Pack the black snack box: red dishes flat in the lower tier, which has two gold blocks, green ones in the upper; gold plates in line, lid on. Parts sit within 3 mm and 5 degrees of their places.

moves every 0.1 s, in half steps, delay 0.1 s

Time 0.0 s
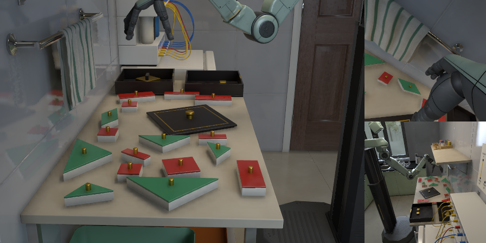C520 R476558601500600500401500511115t519487648i527625649m505626650r484626645e570555622

hold
Rm500498500
Ri497500500m500477498r500488501
Ri495500500m501448482r500451492
Ri493500499m502436455r502430465
Rm502454450r503441438
Rm502481465r503473446
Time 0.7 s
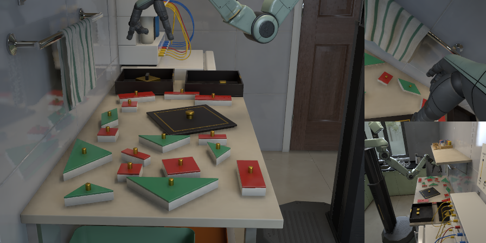C520 R476558601500600500401500511086t519487648i521622649m506562618r484562623e570555622

Rr501495471
Rm500499493r500500491
Rm500500494
R500504500m500500496r500500499
R500512500e500512500
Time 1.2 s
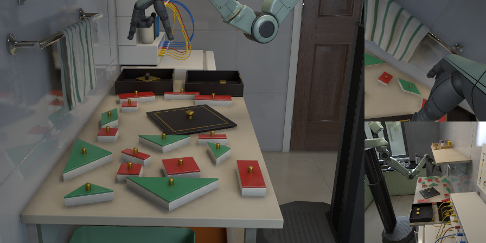C520 R476558601500600500401500511081t520487647i520621650m508553590r487548580e570555622

R500524500e498526500
R500536500e500538500
R500544500e502542500
R500550500e506544502
R500546500e504542502
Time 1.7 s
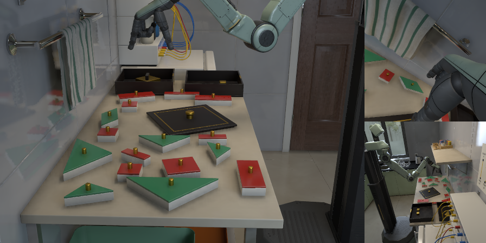C520 R475568601500600500401500511081t520487647i520621650m508553590r486548580e570563622

R500540500e500540500
R500538500e500540500
R500540500e500540500
R502540500e502542500
R502540500e500542500
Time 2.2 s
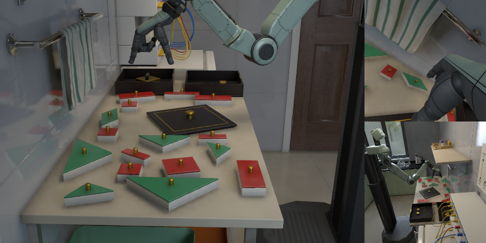C520 R475580601500600500401500511081t520487647i520621650m508553590r486548580e570574622

R500540500e500540500
R500538500e500538500
R500536502e500538500
R500538502e500538500
R500538500e500538500
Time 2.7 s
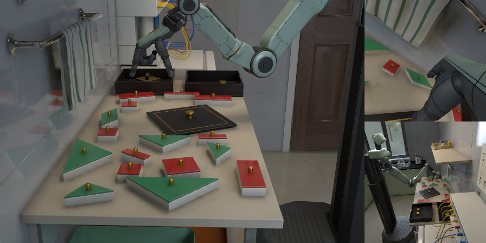C520 R476591601500600500401500511081t520487647i520621650m508553590r486548580e570585622

R500538500e500538500
R500534500e498538500
R500526500e494534498
R500514500e494520498
hold
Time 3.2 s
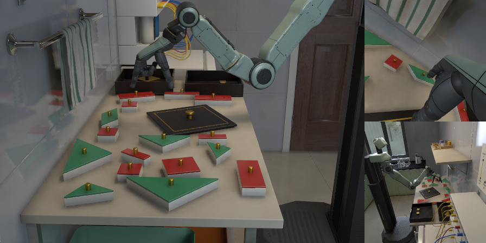C520 R476600601500600500401500511081t520487647i520621650m508553590r486548580e570596622

R500498500
hold
hold
R496502498498502500500t500502500i500499500
R492502494498506500500t500505501i500496500
R481500485494514502500t500508501i500493500
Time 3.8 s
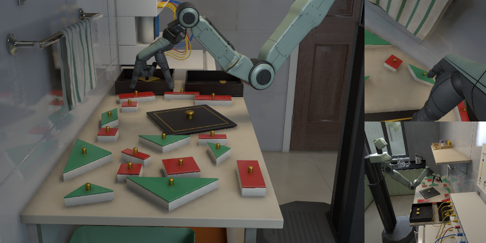C520 R475600601500600499401500512079t520488648i520619650m508553590r486548580e570596622

R467500474488524503500t500509501i500494499
R454500464484534505500t500510500
R444502455482540507500t500510500i500495499
R442504451480544509500t500511500i500493500
R442508449479546511500t500511500i500491500
